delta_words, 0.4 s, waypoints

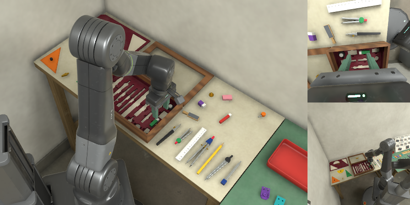R 30 1071 784, 0 100 0, -67 0 -75, 48. Base. Camera 1148, 0 79 61, 100 0 0

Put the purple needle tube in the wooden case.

R right 132 down 8 away 65 cw 7 close 19 B500500500
